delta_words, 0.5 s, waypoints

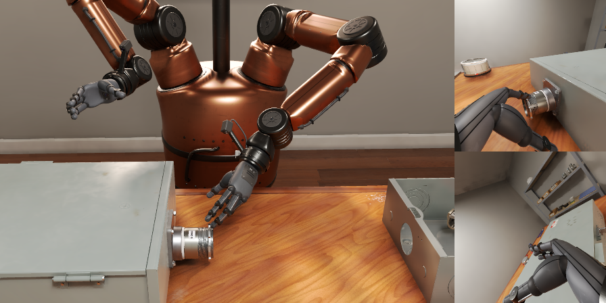R -262 342 945, 35 -5 -94, -93 11 -35, 81, tips 13 -10 103, 18 89 104, 3 90 105, -11 90 102. L -33 543 864, -70 71 -5, -6 2 100, 81, tips 13 10 103, 20 -89 104, 7 -99 102, -8 -34 55. Camera 634, 0 44 90, 100 0 0

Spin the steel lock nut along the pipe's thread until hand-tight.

R left 1 L right 6 up 13 near 22 tipaway 1 cw 1t500501500i500499500m498513504r500500500
